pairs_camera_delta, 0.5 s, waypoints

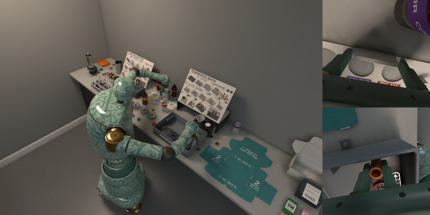R 208 289 1436, 0 76 65, -68 48 -55, 23. L 36 -109 1935, 0 76 65, 72 45 -52, 96. Base. Camera 2008, 0 -76 -65

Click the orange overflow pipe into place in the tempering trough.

R: position x=+0 y=+1 z=+0 rotation rx=+0.2 ry=-0.1 rz=+0.1 grip=-23 | L: position x=+2 y=+0 z=+0 rotation rx=+0.0 ry=-0.1 rz=+0.1 | base forward=+0 left=+0 turn_left=+0.0
